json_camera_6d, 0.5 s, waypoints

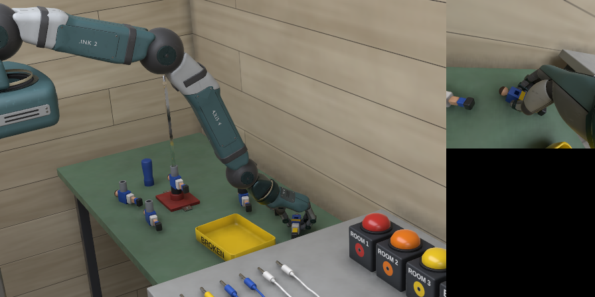R 184 188 1879, 13 70 71, 99 -2 -16, 18, tips 16 31 124, 21 63 125, 4 64 125. Base. Camera 1600, -8 -93 -37
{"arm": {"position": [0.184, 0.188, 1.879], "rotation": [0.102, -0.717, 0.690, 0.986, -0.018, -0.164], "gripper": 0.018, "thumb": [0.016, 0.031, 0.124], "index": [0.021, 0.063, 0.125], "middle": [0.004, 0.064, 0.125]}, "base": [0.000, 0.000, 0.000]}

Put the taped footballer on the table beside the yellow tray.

{"arm": {"position": [0.177, 0.164, 1.858], "rotation": [0.102, -0.717, 0.690, 0.986, -0.018, -0.164], "gripper": 0.046, "thumb": [0.016, 0.015, 0.124], "index": [0.021, 0.078, 0.125], "middle": [0.004, 0.077, 0.125]}, "base": [0.000, 0.000, 0.000]}
